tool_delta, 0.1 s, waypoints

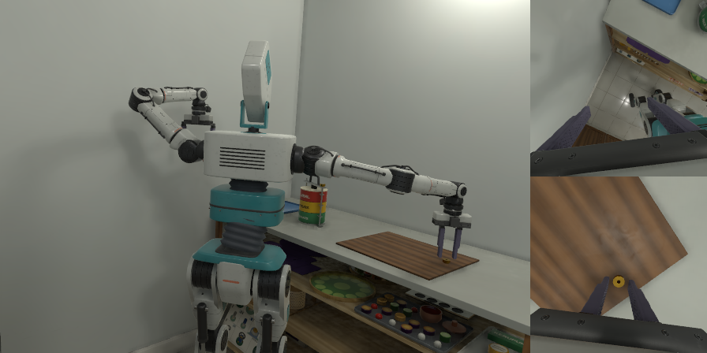R 740 485 1433, 0 100 0, 99 0 -17, 43. L -312 164 1819, 0 100 0, 97 0 -23, 128. Base. Camera 527, 1 15 99, 100 -6 0

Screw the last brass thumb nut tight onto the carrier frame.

R500500519500500500500 L501501500
